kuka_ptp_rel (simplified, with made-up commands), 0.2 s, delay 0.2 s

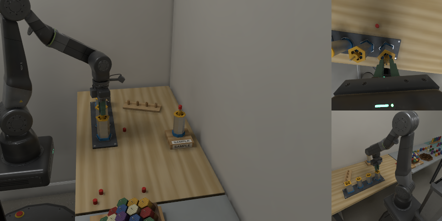R joints -20 16 107 0 58 7, 401 59 953, -2 0 -100, 23 -97 0, 16. Torso joints 410. Base. Camera 391 -1177 1672, 20 84 -50, 98 -21 4

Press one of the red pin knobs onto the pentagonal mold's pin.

PTP_REL {A1 1.66, A2 -2.06, A3 -0.89, A4 -0.18, A5 2.73, A6 -1.32}
GRIP(28.8)
